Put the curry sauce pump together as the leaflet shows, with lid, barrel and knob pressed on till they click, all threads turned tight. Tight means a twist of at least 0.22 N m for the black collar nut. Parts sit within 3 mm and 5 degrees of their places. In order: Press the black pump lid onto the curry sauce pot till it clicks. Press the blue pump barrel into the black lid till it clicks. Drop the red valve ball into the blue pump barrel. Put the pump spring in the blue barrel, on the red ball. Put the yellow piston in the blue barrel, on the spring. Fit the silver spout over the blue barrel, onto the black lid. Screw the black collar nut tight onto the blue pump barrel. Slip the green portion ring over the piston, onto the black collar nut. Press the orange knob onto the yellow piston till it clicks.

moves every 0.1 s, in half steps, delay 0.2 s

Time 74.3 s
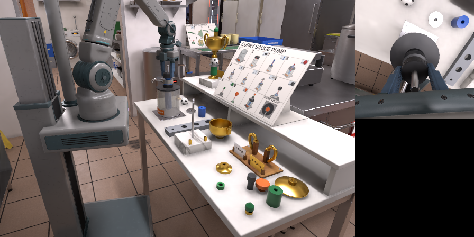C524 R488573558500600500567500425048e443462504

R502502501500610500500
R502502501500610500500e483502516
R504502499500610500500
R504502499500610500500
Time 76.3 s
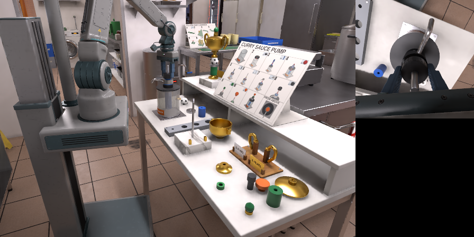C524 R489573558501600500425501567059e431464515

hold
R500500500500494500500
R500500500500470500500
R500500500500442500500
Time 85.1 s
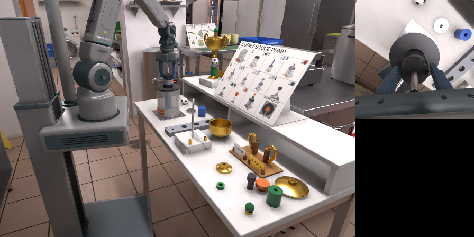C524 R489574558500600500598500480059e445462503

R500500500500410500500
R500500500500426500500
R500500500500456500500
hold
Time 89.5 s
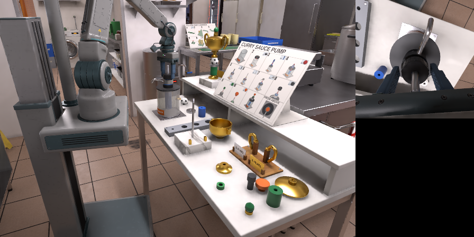C524 R488575558500600500426500568059e431464516

R500498500500412500500
R500498500500396500500
R500500500500390500500
R501500498500390500500
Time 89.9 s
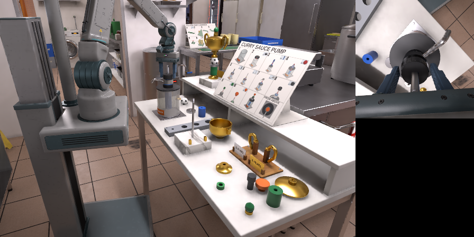C524 R488574559500600500401500513059e434464513

R500500498500390500500
R500500500500390502500
R500500500500390502500
R500500500500390500500
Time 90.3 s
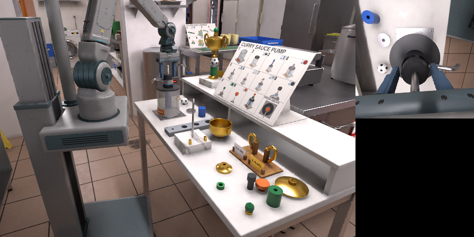C524 R488575558500600500424500435059e438463510

R500500500502390500500
R500500500500390502500
R500500498500390500500
R500500500500390500500
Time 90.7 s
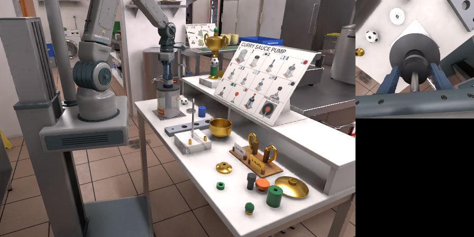C524 R488575558500600500496500400059e441462507

R500498500500390500500
R502500500500390500500
R500500498500390500500
R500500498500390500500e506500492
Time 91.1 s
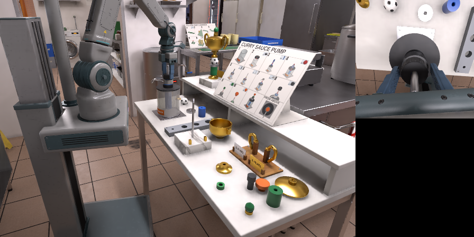C524 R489575558500600500571500429059e444462504

R500500500500390500500
R500500500500388500500
R500498500500388500500
R500500500500392500500
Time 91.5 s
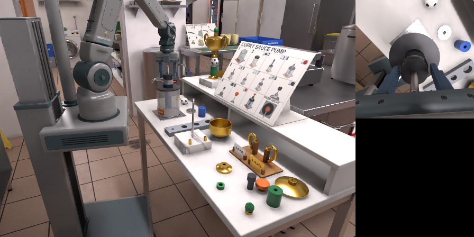C524 R488575558500600500600500505059e446462502

R500500500500404500500
R500500500500422500500
R500500500500454500500
hold
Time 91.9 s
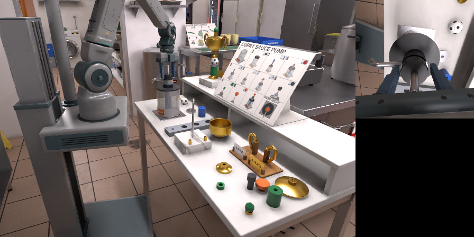C524 R488575558500600500572500569059e449462500

hold
R500500500500500500460
R500500500500500500460
R500500500500500500460
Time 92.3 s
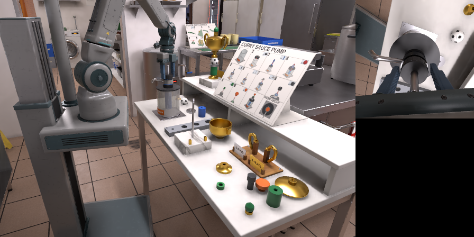C524 R488575558500600500567500574051e449462500

R500500500500500500490
R500500500500506500490
R500500500500530500490
R500500500500560500500
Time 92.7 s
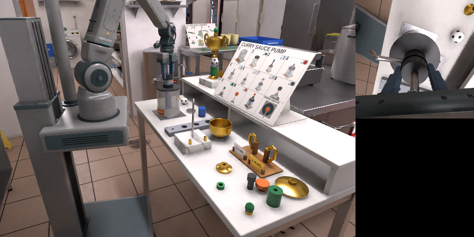C524 R488575558500600500568500573048e449462500

R500500500500584500500
R500500500500596500500
R500500500500602500500
R500500500500604500500
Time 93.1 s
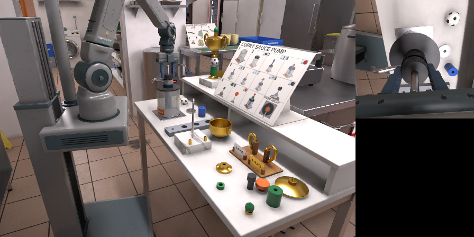C524 R488575558500600500597500525048e447462502

R502500500500604500500
R502500500500604500500
R502500500500604500500
R502500500500604500500e483500514
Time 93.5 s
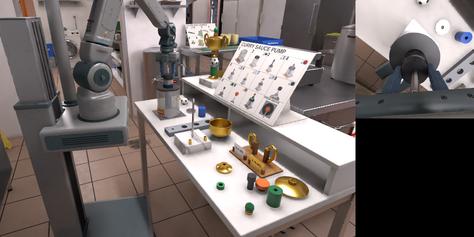C524 R488575558500600500586500449048e445462504

R502500500500602500500
R502500500500602500500
R502500500500604500500
R502500500500604500500
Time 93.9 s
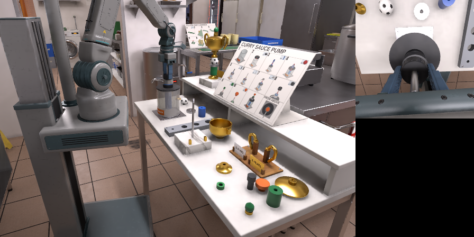C524 R488575558500600500527500404048e442462506

R502500500500604500500
R502500500500604500500
R502500500500604500500
R501500498500604500500
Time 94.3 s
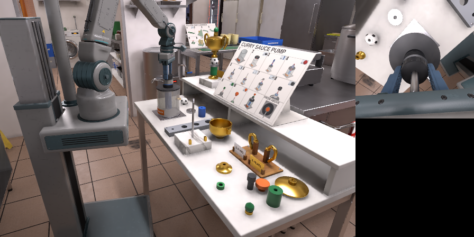C524 R488575559500600500451500413048e439463509

R501500498498604500500
R501500498498602500500
R501500498500602500500
R501500498500602500500e480506519
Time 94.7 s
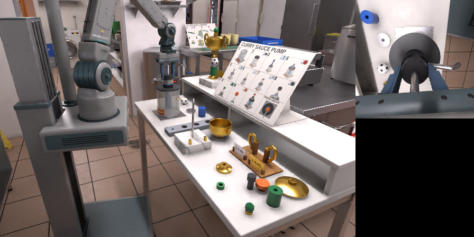C524 R488575559500600500404500472048e436463511

R501498498498592500500
R501498498500574500500
R501498498500544500500
R501498498500520500500
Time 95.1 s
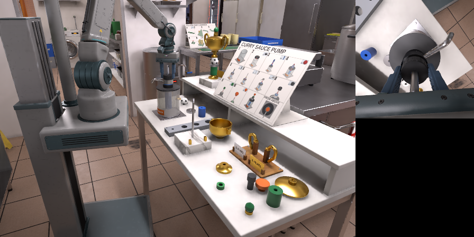C524 R488575559500600500407500536049e433464515

R502500500
hold
R502500500500504500513
hold
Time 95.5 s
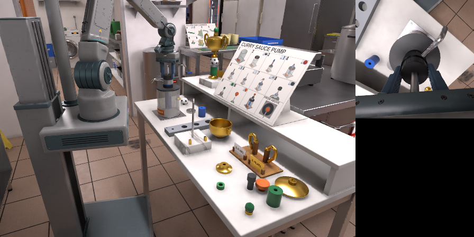C524 R488575558500600500409500542048e432464515

hold
hold
R498496500
R500486500
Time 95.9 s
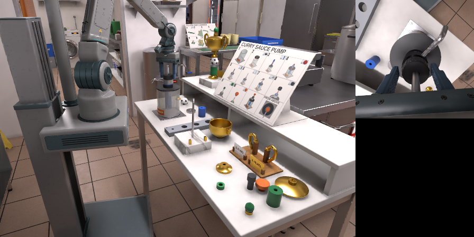C524 R489575558500600500410500544061e432464515

R500470498500498500500
R501442496500494500500
R502418489500492500480
R509410469500488500500
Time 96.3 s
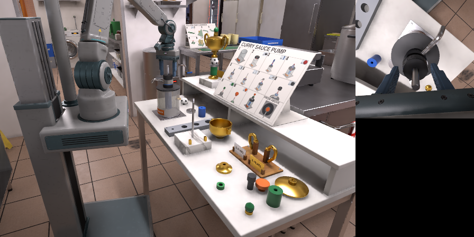C524 R489568558500600500409500542061e431462511

R514416447500486502500
R522432429500484502500
R526448413500484500500
R528466405498484500500
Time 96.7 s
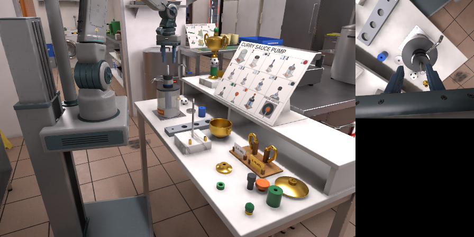C524 R492550548500600501406500533041e430457495

R529480400498484500500
R529494398500484500500
R529504398500484500500
R529512398500482500500
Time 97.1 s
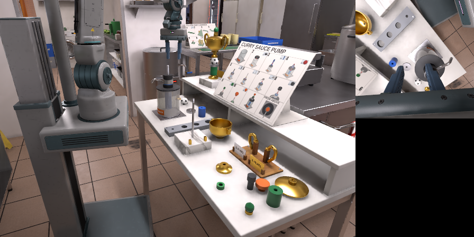C524 R498545527500600500402500521041e429455482

R529518400498482500500
R529522400500484500500
R530528402500484500500
R530532404500484498500
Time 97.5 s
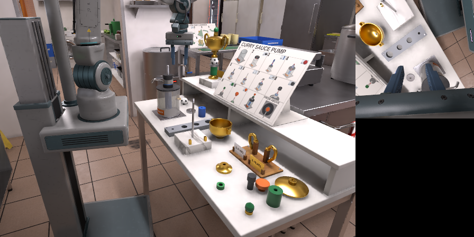C524 R504549504499600501400499508041e429455477

R528536405498484499500
R526540405498484500500e533506541
R529544407500484500500e545512551
R528546411500484498500e556516546
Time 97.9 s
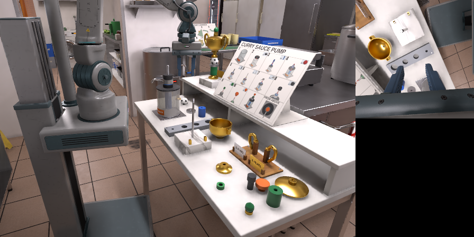C524 R511557483499600500400499496041e434456482

R527548409500484498500
R527552409500482500500
R526554411500482500500
R526556413498484499500
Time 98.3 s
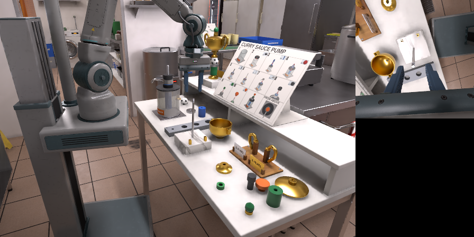C524 R517567464500600501401500484041e449460490

R525558416500484498500
R525560418500482500500
R525562416500482500500
R523564418500484498500
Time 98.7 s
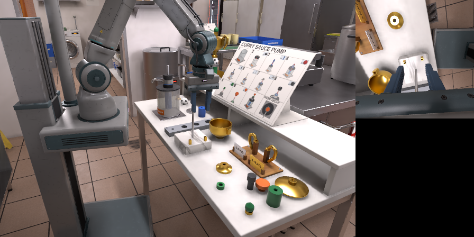C524 R522580445499600500404500472041e467467487

R524564420500484498500
R524566422498484499500
R522568423498484500500
R522570423500484500500
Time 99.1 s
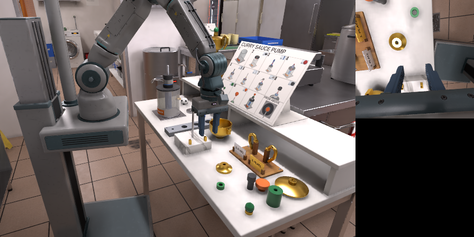C524 R528595428500600500408500460041e483478476

R521570425500484498500
R520570429500484498500
R518564438500486498500
R513548454500490500500
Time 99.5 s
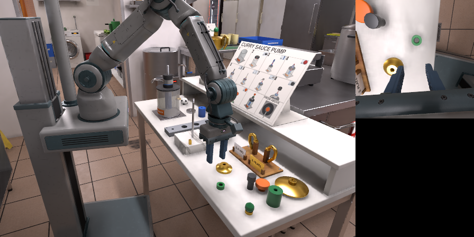C524 R532610411500600500414500449041e494490462

R507528471500494500500
R503512489
hold
hold
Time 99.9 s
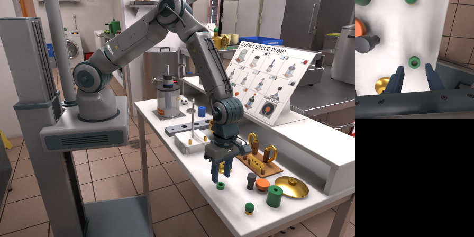C524 R534618404500600500417500445041e498497455

R500498500
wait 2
R500508500
R502518500
R502526500
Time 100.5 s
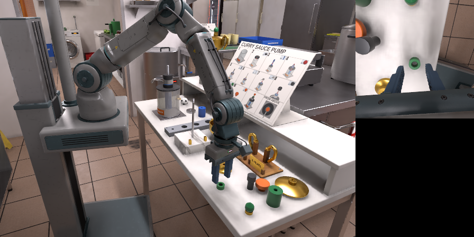C524 R534618404500600500416500445041e498497455

R502528500
R500526500
R500520502e509514502
hold
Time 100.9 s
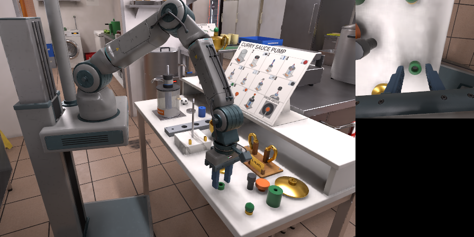C524 R535624404500600500416500445041e500501453

R500502500
hold
R500500500500500500460
hold
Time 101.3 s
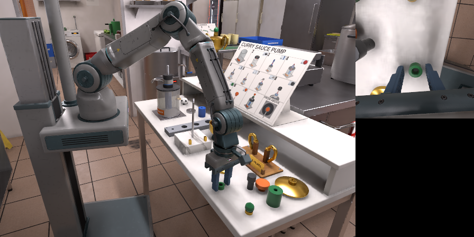C524 R535625404500600500416500445041e500502453

R500500500
hold
hold
hold
R500486500
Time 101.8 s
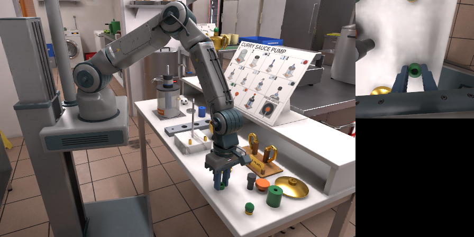C524 R535625404500600500417500445024e500502453

R499468502500498500500
R496440509500496500500
R495420520500494500500
R490408535500494500500
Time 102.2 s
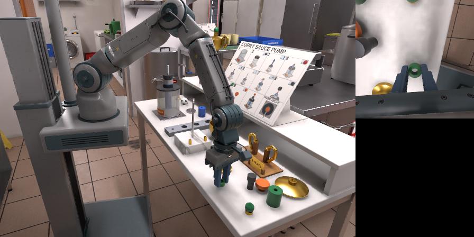C524 R534618405500600500417500444024e498497455

R485408549500494500500
R482414560500492500500
R479422567500492502500
R479428573500494502500
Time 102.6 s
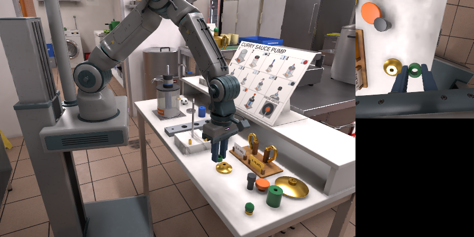C524 R532599415501600500420500440024e488483465

R476432578500494500500
R475436584500492500500
R476440586500492502500
R476446586500494502500e430462542
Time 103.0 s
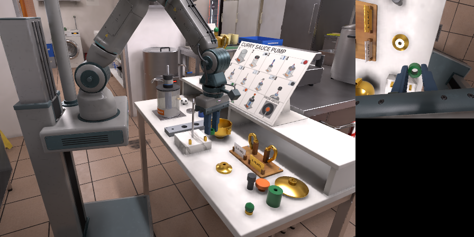C524 R526584432501600500424500435024e473470476

R474450589500494502500e426464534
R473452591500492500500e423466523
R473454591502492500500
R471458593502494501500
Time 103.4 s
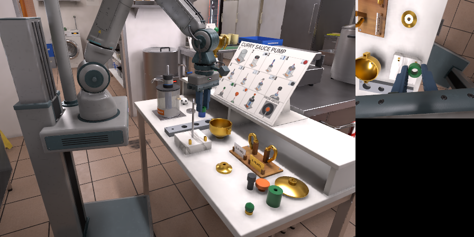C524 R521572451500600499427500431024e457462483

R472460595500494502500
R472462595500492500500
R472466595500492500500
R472468597500492502500
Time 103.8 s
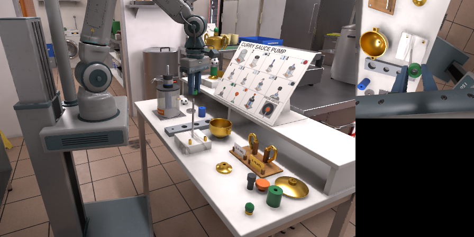C524 R514563472500600499431500428024e441457482

R473470599500492502500
R471474600502494500500
R470476598502494500500
R471478600500492500500
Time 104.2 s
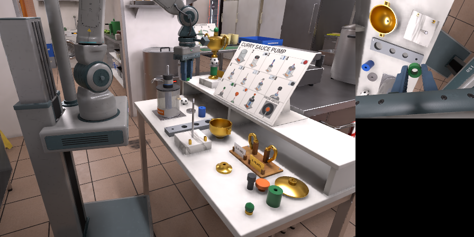C524 R508557493500600499435500424024e432455479

R471482602500492502500
R469486602500494502500
R471488602502494500500
R471490602502492500500
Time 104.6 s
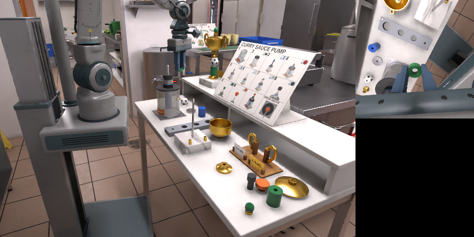C524 R501553515500600499439499421024e430455481

R471494600500492500500
R469500602500494500500
R469504602502494500500
R472508595502492500500
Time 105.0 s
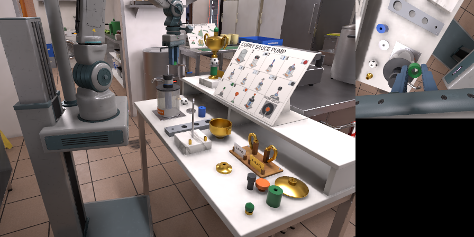C524 R495551537500600499443500418024e432456488

R476512586500492502500
R483512564e505510544
R489508540502498500500
R494504518
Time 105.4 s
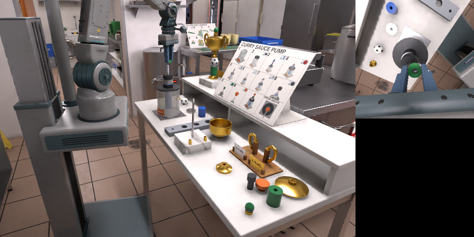C524 R489554556499600499447499415024e434458498

hold
R500500500
hold
hold
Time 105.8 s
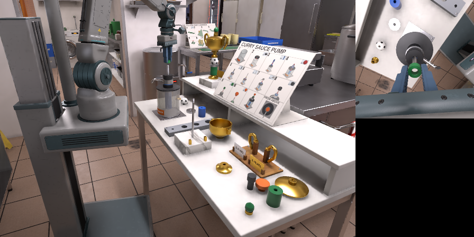C524 R489554558500600500448500415024e434459499

hold
R500506500
R500512502
R500518502
R500522500
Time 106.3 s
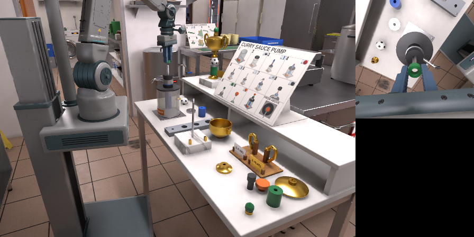C524 R488555558500600500448500415024e434459500

R500530500
R500538500
R500544500
R500544500
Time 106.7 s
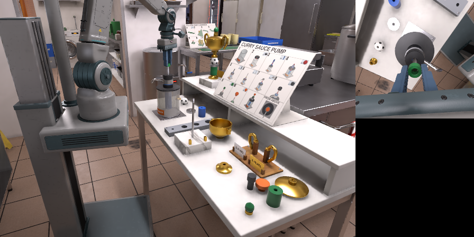C524 R489561558500600500448500415024e436460503

R500534500
R500522500
hold
R500502500
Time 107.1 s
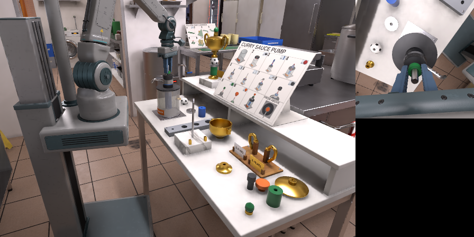C524 R489569558500600500448500415024e437461506

hold
hold
R500502500500500500514
hold
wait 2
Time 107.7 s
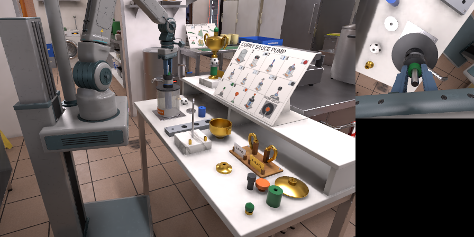C524 R489570558500600500448500415038e437461506

R500490500
R500476500
R502454493500500500520
R506428484
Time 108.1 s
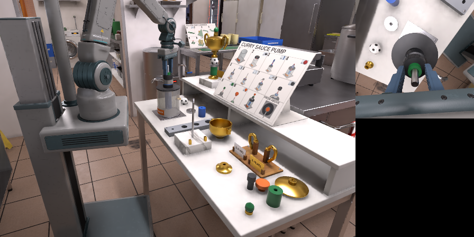C524 R489568559500600500448500415038e437461505

R516418465
R531426441
R540446420
R546466409
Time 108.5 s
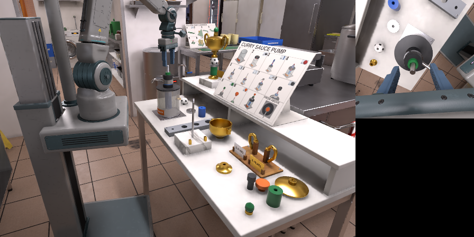C524 R491554553500600500448500415058e434458495

R547482404
R548494402
R548504402
R548508402
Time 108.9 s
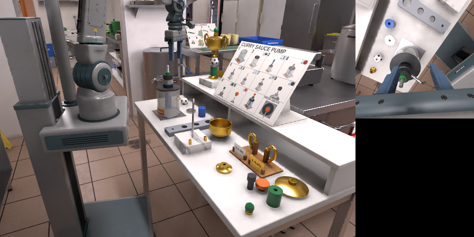C524 R501547533500600500448500415058e433456487

R548514402
R548518402
R549522404
R547524404
